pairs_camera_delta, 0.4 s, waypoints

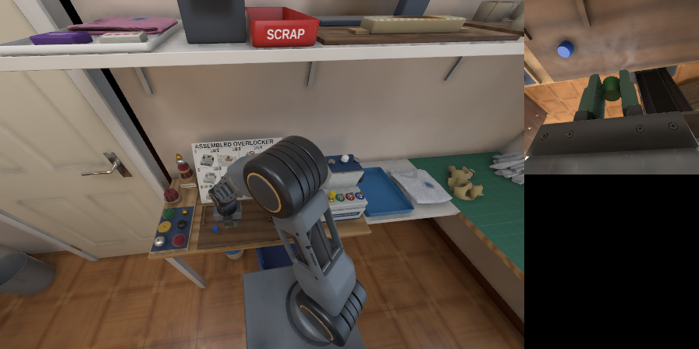R -124 188 695, -1 68 73, 99 -8 8, 23. Base. Camera 749, 0 -68 -73

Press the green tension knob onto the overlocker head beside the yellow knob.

position x=+138 y=-53 z=-11 rotation rx=+0.0 ry=+0.3 rz=-0.3 grip=-22 | base forward=+0 left=+0 turn_left=+0.0
